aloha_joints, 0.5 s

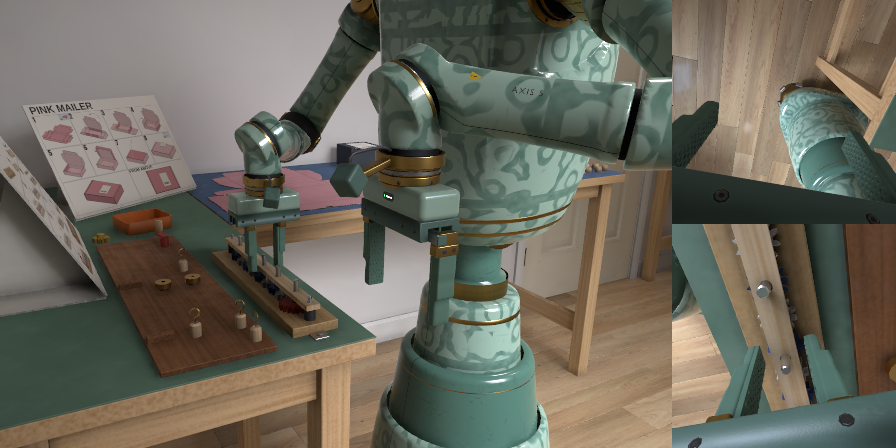R joints 26 29 -53 112 77 -124 10, 337 -139 51, 0 0 -100, 100 0 0, 36. L joints 32 60 -44 126 100 -117 92, 344 286 154, 0 0 -100, 0 -100 0, 110. Torso joints 394. Base. Camera 694 790 403, -45 -85 -28, -88 47 1
[0.556, 1.039, -0.767, 2.198, 1.752, -2.049, 1.607, 1.00, 0.447, 0.504, -0.928, 1.951, 1.351, -2.163, 0.183, 0.33, 0.394, 0.000, 0.000, 0.000]

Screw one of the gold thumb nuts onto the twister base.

[0.557, 1.040, -0.767, 2.199, 1.753, -2.050, 1.608, 1.00, 0.606, 0.547, -0.864, 1.944, 1.619, -2.316, 0.028, 0.33, 0.393, 0.000, 0.000, 0.000]
